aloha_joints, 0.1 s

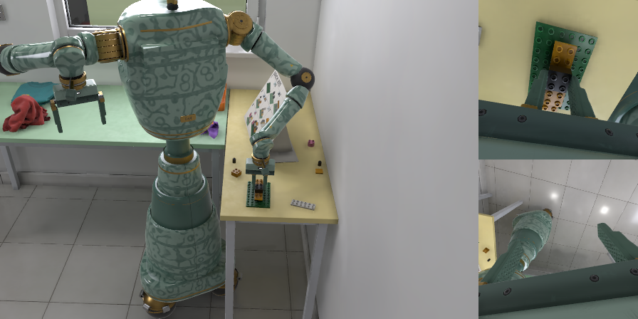R joints 112 77 -90 114 151 -133 87, 361 -391 527, 1 0 -100, 0 -100 0, 110. L joints 49 46 -104 99 63 -65 62, 288 236 59, 0 0 -100, -47 -88 0, 30. Torso joints 477. Base. Camera 1621 -495 1233, -74 36 -57, 42 91 2
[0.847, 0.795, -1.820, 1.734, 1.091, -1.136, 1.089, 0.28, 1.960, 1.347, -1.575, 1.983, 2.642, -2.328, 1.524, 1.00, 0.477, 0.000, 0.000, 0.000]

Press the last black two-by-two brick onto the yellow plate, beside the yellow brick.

[0.843, 0.789, -1.820, 1.714, 1.099, -1.118, 1.068, 0.19, 1.960, 1.346, -1.576, 1.982, 2.642, -2.328, 1.524, 1.00, 0.477, 0.000, 0.000, 0.000]
